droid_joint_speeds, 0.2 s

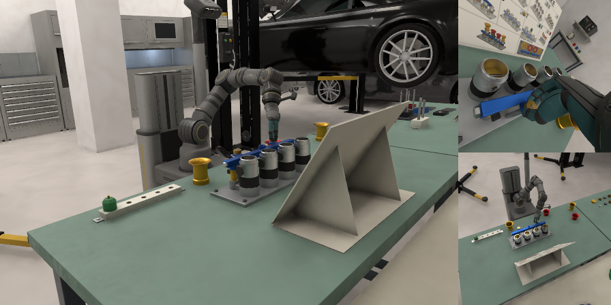R joints 87 -47 74 105 21 62 45, 455 31 127, 1 1 -100, 54 -84 0, 16, tips 14 25 104, 18 51 106, 4 55 105. Torso joints 429. Base. Camera 1188 -921 419, -68 68 -28, 71 70 -4

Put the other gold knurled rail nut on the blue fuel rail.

[1.06, -0.51, 0.31, -1.06, 0.14, 1.54, 1.60, 0.99, 0.000, 0.000, 0.000, 0.000, 0.000, 0.000, 0.000, 0.000, 0.000, 0.000, 0.000, 0.000, 0.00]
